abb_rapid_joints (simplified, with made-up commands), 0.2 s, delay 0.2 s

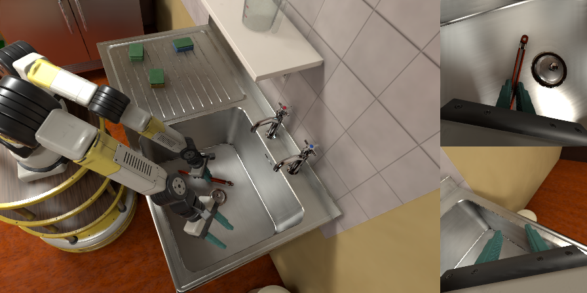R joints 54 26 13 107 65 -11 108, 561 -644 369, 50 -51 -71, -71 -70 0, 50. L joints -51 89 -28 63 55 18 148, 667 -310 21, 36 -24 -90, -56 -83 0, 12. Camera 388 -766 1201, 29 44 -85, 92 -38 12
T_ROB_R: MoveAbsJ [54.2,25.6,12.8,107.1,65.1,-10.9,107.7], v10, fine, tool0;
T_ROB_R: g_MoveTo 50.0;
T_ROB_L: MoveAbsJ [-51.2,88.9,-28.3,63.1,55.3,17.6,147.5], v10, fine, tool0;
T_ROB_L: g_MoveTo 12.5;

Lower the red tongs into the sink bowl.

T_ROB_R: MoveAbsJ [54.2,25.6,12.8,107.1,65.0,-10.9,107.8], v10, fine, tool0;
T_ROB_L: MoveAbsJ [-50.9,89.0,-28.1,62.7,55.4,17.8,147.4], v20, fine, tool0;
T_ROB_L: g_MoveTo 66.4;
